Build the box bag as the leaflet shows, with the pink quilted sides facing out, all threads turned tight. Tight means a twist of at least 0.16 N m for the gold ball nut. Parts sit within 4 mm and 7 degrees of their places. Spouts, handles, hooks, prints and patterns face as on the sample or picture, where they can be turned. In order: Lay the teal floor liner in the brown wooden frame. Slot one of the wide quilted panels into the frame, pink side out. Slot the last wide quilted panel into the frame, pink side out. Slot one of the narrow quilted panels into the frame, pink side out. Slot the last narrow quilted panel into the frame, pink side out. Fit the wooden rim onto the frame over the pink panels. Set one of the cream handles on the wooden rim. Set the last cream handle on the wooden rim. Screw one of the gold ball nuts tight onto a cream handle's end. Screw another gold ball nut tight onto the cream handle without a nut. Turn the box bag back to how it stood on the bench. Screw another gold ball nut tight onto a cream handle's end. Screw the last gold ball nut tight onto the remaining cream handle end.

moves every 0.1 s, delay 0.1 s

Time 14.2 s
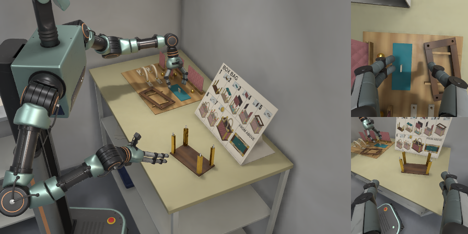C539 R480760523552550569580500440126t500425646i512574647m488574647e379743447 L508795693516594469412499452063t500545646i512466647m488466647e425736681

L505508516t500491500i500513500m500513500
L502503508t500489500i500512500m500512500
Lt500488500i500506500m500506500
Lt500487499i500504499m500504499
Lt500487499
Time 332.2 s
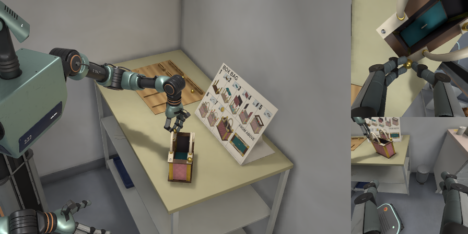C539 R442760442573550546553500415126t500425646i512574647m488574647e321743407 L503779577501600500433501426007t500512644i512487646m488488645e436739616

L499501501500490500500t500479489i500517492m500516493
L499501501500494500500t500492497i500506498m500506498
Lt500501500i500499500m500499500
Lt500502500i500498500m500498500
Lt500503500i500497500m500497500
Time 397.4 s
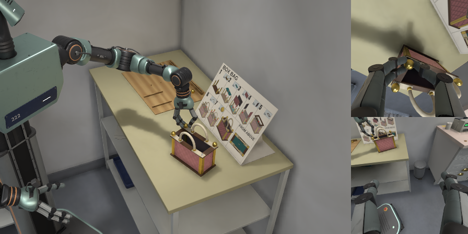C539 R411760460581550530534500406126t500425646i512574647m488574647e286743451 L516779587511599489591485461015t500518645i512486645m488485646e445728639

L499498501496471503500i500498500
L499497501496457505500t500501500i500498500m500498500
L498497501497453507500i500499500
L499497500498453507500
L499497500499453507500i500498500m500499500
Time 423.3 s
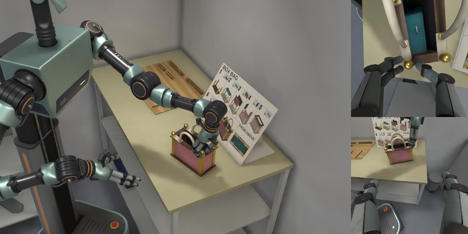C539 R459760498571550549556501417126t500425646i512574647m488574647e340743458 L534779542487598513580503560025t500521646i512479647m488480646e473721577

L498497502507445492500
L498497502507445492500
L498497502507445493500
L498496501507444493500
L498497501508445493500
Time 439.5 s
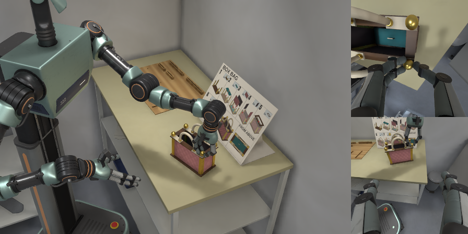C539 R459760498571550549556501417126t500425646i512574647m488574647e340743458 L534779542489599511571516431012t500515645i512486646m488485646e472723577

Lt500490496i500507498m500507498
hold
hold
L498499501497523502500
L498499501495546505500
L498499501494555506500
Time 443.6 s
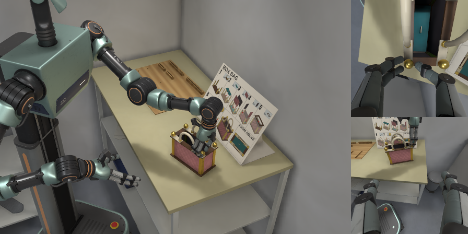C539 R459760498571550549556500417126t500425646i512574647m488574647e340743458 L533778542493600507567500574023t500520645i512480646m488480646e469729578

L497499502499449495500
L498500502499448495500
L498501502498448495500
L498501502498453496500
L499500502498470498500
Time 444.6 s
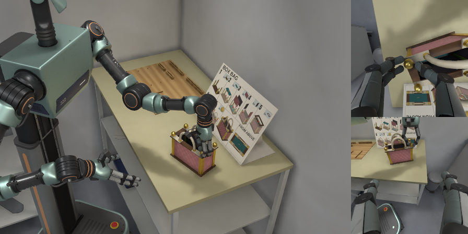C539 R459760498571550549556501417126t500425646i512574647m488574647e340743458 L533778543500600500461500592020t500519646i512482647m488482647e464737580

Lt500494500i500505500m500506500
Lt500499500i500505500m500506500
Li500505500m500501499
Lt500487495i500508497m500510496
L499499502t500474487i500516492m500518491
Lt500470483i500519490m500522490
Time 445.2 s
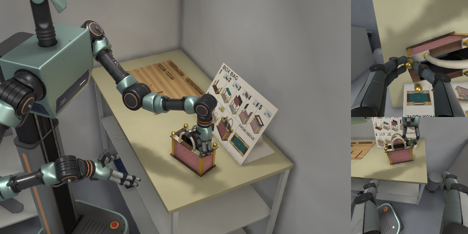C539 R459760498571550549556501417126t500425646i512574647m488574647e340743458 L533778543500600500462500592010t500514646i512487647m488487647e464736580

Lt500477488i500515493m500517493
L500499501i500516493m500518492
L500501501
L500504501
L500507501t500475486i500519491m500520491
L500510501500503500500t500472484i500521490m500523490
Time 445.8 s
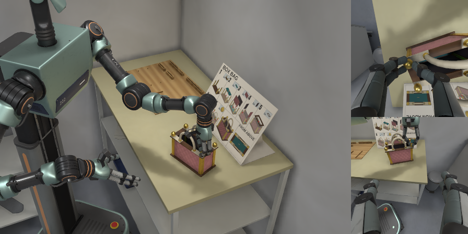C539 R459760498571550549556500417126t500425646i512574647m488574647e340743459 L533778543500600500462501592008t500512645i512488646m488487646e464736580

L500510501500519501500t500470482i500523489m500525488
L500510501500536501500t500469481
L501510501501544501500
L500510501501546501500
L500510501500547501500
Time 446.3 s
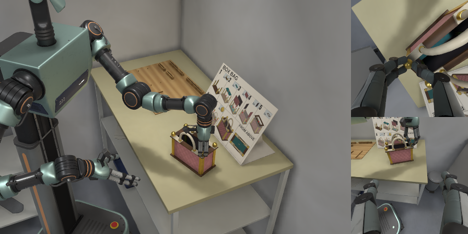C539 R459760498571550549556500417126t500425646i512574647m488574647e340743459 L533779543500600500512500599007t500512645i512488646m488488646e464736580

L500510500500546501500
L500510500500547500500
L499509500500548500500
L499509500501546501500
L499510500501543501500
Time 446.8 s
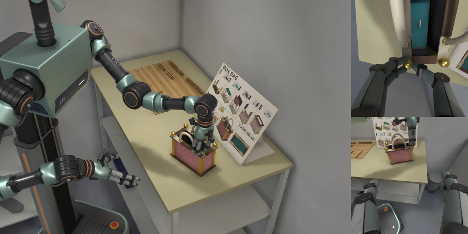C539 R459760498572550549556500417126t500425646i512574647m488574647e340743459 L533779543500600499587500549007t500512645i512488646m488488646e465735580

L499509501500527500500
L498509501500511500500
hold
hold
L498504501t500484492i500512495m500513495
L498499501t500501500i500501500m500501500
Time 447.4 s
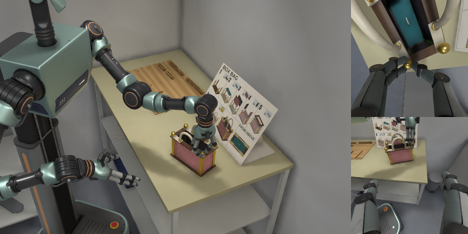C539 R459760498572550549556500417126t500425646i512574647m488574647e340743459 L534779542501600499596499527007t500512645i512488646m488488646e465735580

L499498501t500501500i500498500m500499500
L499498501500497500500t500502500i500497500m500497500
L499498502502478501500t500502500i500497500m500497500
L498498502503458502500t500506500i500494500m500495500
L499497501504448502500t500506500i500494500m500495500
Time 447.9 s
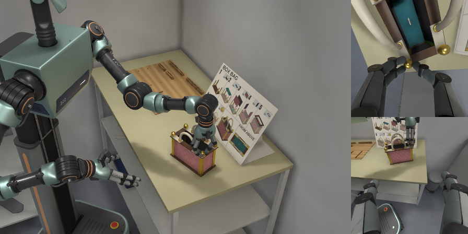C539 R459760498571550549556500417126t500425646i512574647m488574647e340743458 L533778542499600501592500538014t500516645i512485646m488484647e465735580

L499497501505447501500i500497500
L499498502506446501500
L499499501506446500500
L499499501506447499500
L499499501507448498500
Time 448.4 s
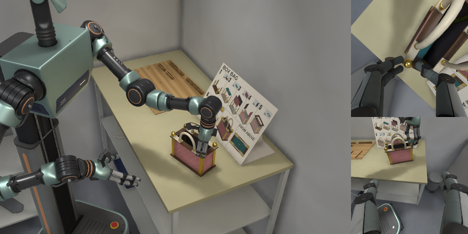C539 R459760498571550549556500417126t500425646i512574647m488574647e340743458 L533777543493599507510493599024t500521645i512480646m488480647e469729578

L498500501508448498500
L499500500508447498500
L499501500508447497500
L499500501508447495500
L498501501508447494500
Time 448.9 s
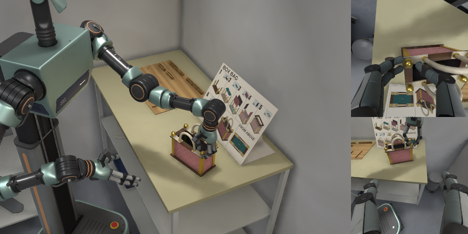C539 R459760498571550549556500417126t500425646i512574647m488574647e340743458 L533778542487598512431483570024t500521645i512480646m488480647e472723577

L498501501507446493500t500496500i500503500m500504500
L499500501505447492500t500495500i500504500m500505500
L499500501504451492500i500504500m500505500
L498501502502469495500t500499500i500501500m500501500
L499500501500493498500t500493498i500505499m500505498
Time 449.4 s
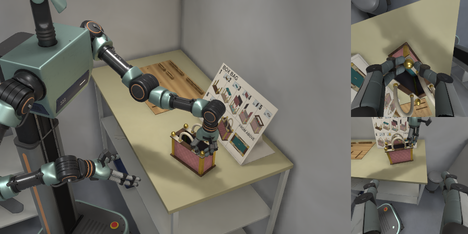C539 R459760498571550549556500417126t500425646i512574647m488574647e340743458 L533779542488599511402490480017t500517645i512483646m488484647e472724577

L499500502498521502500t500486495i500510497m500511496
L499499502495543505500
L499499502494554506500
L500499503493555506500i500509497
L500499502493555506500i500508497
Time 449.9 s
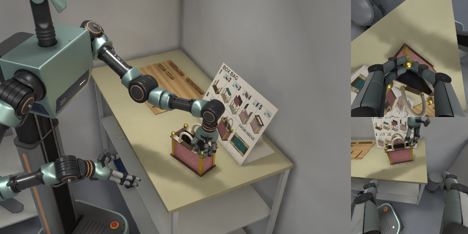C539 R459760498571550549556500417126t500425646i512574647m488574647e340743458 L533779542489599511407486533011t500514645i512486646m488487646e471725577

L500499502494556506500m500507498
L500499502494557506500t500490496i500507498
L500499502494555506500t500491496i500506498m500506499
L500499502494555506500m500505499
L500499502493556507500t500492497i500505498
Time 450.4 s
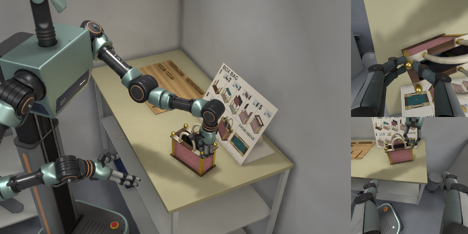C539 R459760498571550549556500417126t500425646i512574647m488574647e340743458 L533779542489599511472486595011t500515645i512486646m488487646e471725577

L500500501493556507500t500493497m500505499
L500500501494556506500t500494498m500504499
L499500501494555506500i500504499
L499500501494555506500
L500500501494556506500t500495498i500503499m500504499
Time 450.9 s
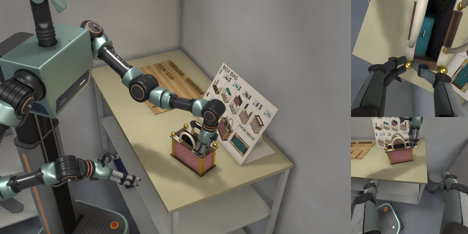C539 R459760498571550549556500417126t500425646i512574647m488574647e340743458 L533779542489599511569500573011t500515645i512486646m488486646e472724578

L499500501494556506500t500496499i500502499m500503499
L499500501494556506500t500499500i500501500m500501500
L499500501494552506500t500501500i500499500m500500499
L499500501496533504500t500503500i500498500m500498500
L499499501499510502500t500504500i500497499m500497499
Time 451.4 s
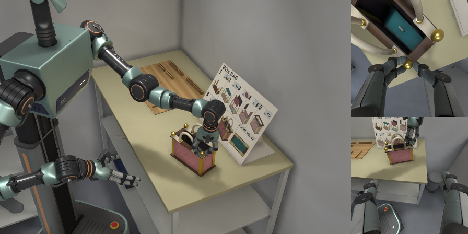C539 R459760498571550549556500417126t500425646i512574647m488574647e340743458 L534779542489599511597513481013t500515645i512485647m488485647e472724577

L499498502502481498500t500505500i500496500m500496500
L499497503505460496500
L498497503504451494500i500498500
L499496502503449492500
L498498503502450492500t500501500i500499500m500499500
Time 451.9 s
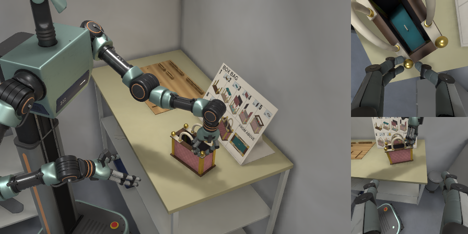C539 R459760498571550549556501417126t500425646i512574647m488574647e340743458 L534778542490599510596507527022t500520645i512481646m488481646e471726578

L498497503501449493500
L497497502500449494500
L498497502500449494500
L498499502500450495500
L498500502499448495500
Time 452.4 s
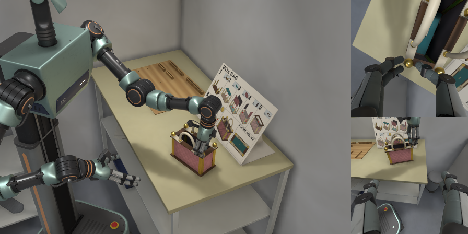C539 R459760498571550549556500417126t500425646i512574647m488574647e340743458 L533777542495600505544498590024t500521645i512480646m488480646e468731579

L498501502498448496500
L498501502498453497500t500497500i500504500m500504500
L499500502499469498500t500496500i500505500
Lm500504500
Lt500496500i500505500m500505500
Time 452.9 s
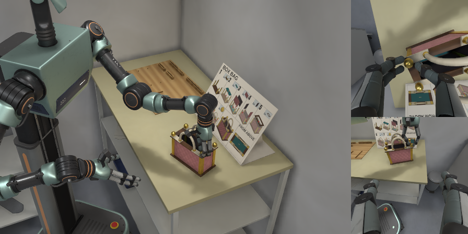C539 R459760498571550549556500417126t500425646i512574647m488574647e340743458 L533778543499600500463500593019t500519645i512483647m488482646e464736580

Lt500496500i500505500
L499499501t500496500i500505500m500505500
Lt500501500i500499500m500505500
Li500499499m500505500
Lt500488495i500510496m500508497
Lt500478491i500518493m500515493
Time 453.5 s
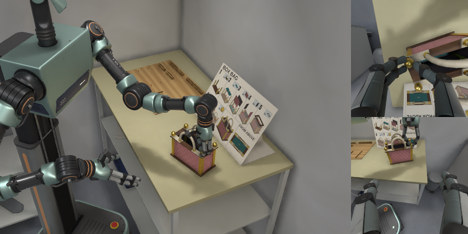C539 R459760498571550549556500417126t500425646i512574647m488574647e340743458 L533778543500600500462500592012t500517645i512486647m488488647e464736580

Lt500480491
Lt500479490i500517493m500516492
hold
L499502501
L499505501
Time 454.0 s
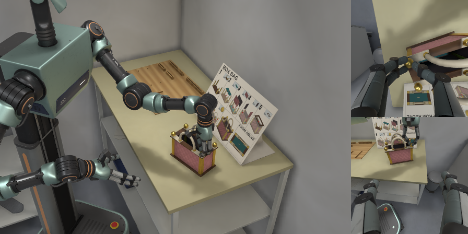C539 R459760498571550549556500417126t500425646i512574647m488574647e340743458 L533778543500600500462500593007t500513645i512488646m488490646e464736580

L499508502t500479489i500518492m500517491
L499511502500503500500t500476487i500521491m500519490
L499511502500520500500t500473484i500523488m500522488
L500511502500539501500t500472483i500524488
L500511502501549501500
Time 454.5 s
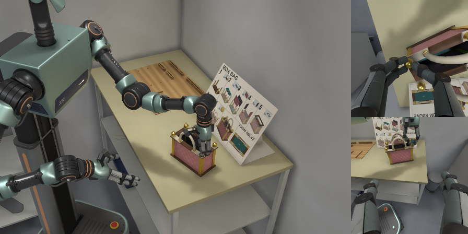C539 R459760498571550549556500417126t500425646i512574647m488574647e340743459 L533778543501600499490501599006t500512644i512488646m488489646e464736580

L500510502501550501500
L500510502501551501500
L500510502501551500500
L500510502501551500500
L500510501501547500500
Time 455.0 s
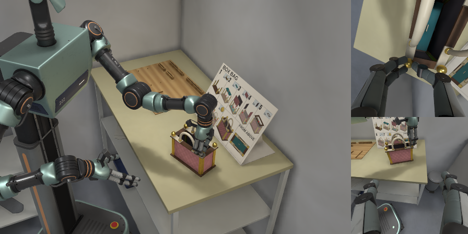C539 R459760498572550549556500417126t500425646i512574647m488574647e340743459 L533778542501600499566500575006t500512644i512488646m488489646e465736580

L500510502501531501500
hold
hold
hold
L499510502500519500500
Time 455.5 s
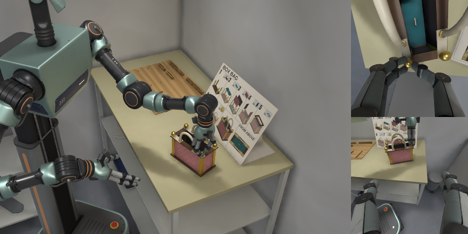C539 R459760498572550549556500417126t500425646i512574647m488574647e340743459 L533778542500600499588500547006t500512644i512488646m488489646e465735580

L499510502500535500500
L499510502501526500500
L499510502501510500500
hold
hold
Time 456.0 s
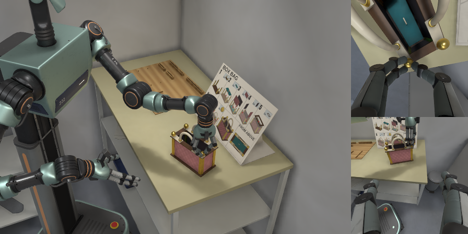C539 R459760498572550549556500417126t500425646i512574647m488574647e340743459 L533778542500600499599500516006t500512644i512487646m488489646e465735580

L499510502501515500500
L499510502501527500500
L499510502501521500500
L499510503
hold
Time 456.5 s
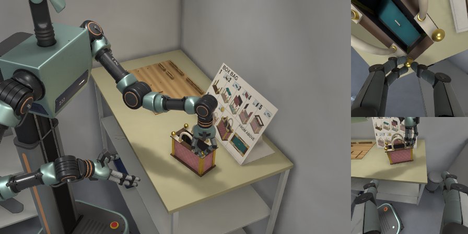C539 R459760498572550549556500417126t500425646i512574647m488574647e340743459 L533778542501600500600499492006t500511643i512486646m488491646e465735580

L499510504500501501500
hold
hold
L499508504t500480490i500520492m500516492
L499506504t500493497i500507498m500506498
Lt500501500i500499500m500499500
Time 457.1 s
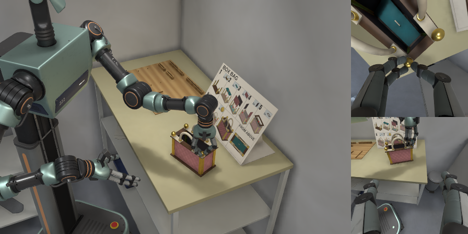C539 R459760498572550549556500417126t500425646i512574647m488574647e340743459 L533778542500600499600500491006t500511643i512486646m488491646e465735580

Lt500502500i500499500m500498500
Lt500503500i500498500m500496500
Lt500504500i500496500m500495500
Lt500513501i500489500m500483501
Lt500516502i500488500m500479502
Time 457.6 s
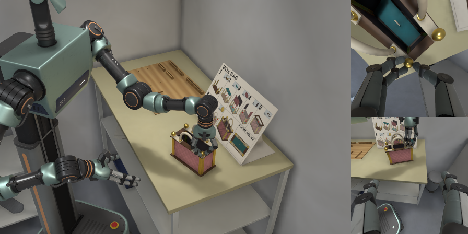C539 R459760498571550549556500417126t500425646i512574647m488574647e340743459 L533779542500600499600500491017t500518643i512480646m488488644e465735580

Lt500510502i500493500m500478502
Lt500503501m500492501
Lm500501501
Li500498501m500505500
Lm500504500
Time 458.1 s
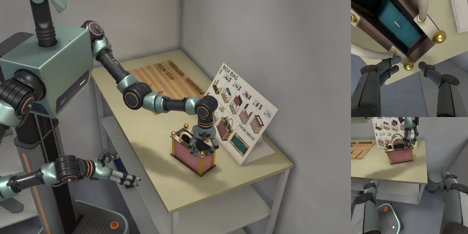C539 R459760498571550549556500417126t500425646i512574647m488574647e340743458 L533780542500600500600500491038t500528645i512475646m488471647e465736580

hold
hold
L499496501t500496500i500504501m500505500
L499493501500496500500
L500493501500477499500t500496500i500505500m500505500
L499496502500457500500i500503499m500502500
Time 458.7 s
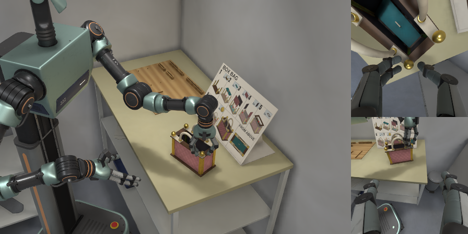C539 R459760498571550549556501417126t500425646i512574647m488574647e340743458 L533778542500600500600500496030t500524645i512477647m488477646e465735580

L499497502500446500500t500489497i500509497m500508498
L499497502500445500500t500498499i500503499m500502499
L499498502500444500500t500492497i500507498m500507498
L498499502500444500500t500504502i500497501m500497501
L498500502500444500500
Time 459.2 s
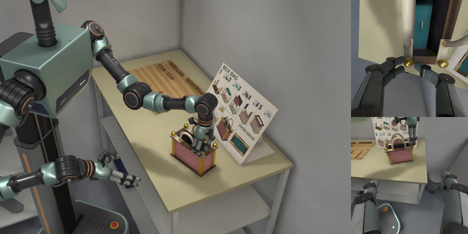C539 R459760498571550549556500417126t500425646i512574647m488574647e340743458 L533777543500600500558500582016t500517643i512484645m488484645e464736580

L498501502500445500500
L499501501500444500500
L499501501500448500500
L499500501500468500500
L499499501500487500500
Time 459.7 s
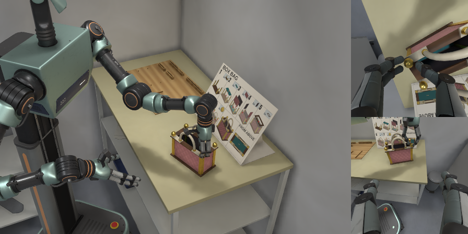C539 R459760498571550549556500417126t500425646i512574647m488574647e340743458 L533778543500600500473500596024t500521646i512480646m488480646e464736580

L499499501
Lt500496500i500503500m500503500
Lt500495500i500504500m500504500
Lt500495500m500504500
Lt500495500i500504500m500504500
